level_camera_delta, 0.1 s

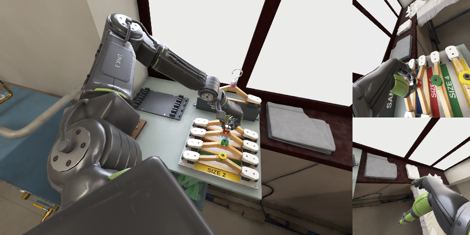R 516 241 154, 0 100 0, 81 0 59, 96, tips 15 -12 123, 21 106 124, 4 106 125, -13 107 122, -28 104 102. L 218 512 412, 2 100 0, -100 2 -7, 16, tips 15 -29 124, 23 -61 125, 5 -60 125, -10 -43 56, -22 -42 51. Base. Head 54 48. Camera 641, 0 74 67, 100 0 0

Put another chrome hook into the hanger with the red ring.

R500500500 L501501502500517500485t502478492i498513495m500509496r500500500l500500500 B500500500
